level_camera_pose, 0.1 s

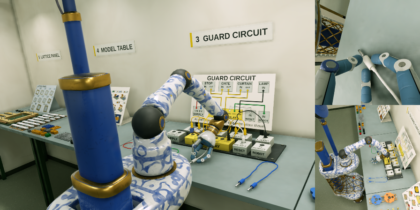R 117 565 1156, -63 64 -43, 53 77 36, 21, tips 0 -19 147, 17 6 146, -17 7 146. Base. Camera 1322, -3 24 97, 99 12 0
R529641539437564457553577536021t500500500i500500500m500500500 B500500500

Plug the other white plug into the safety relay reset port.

R529642539437564457553577536014t500506500i495501501m504501501
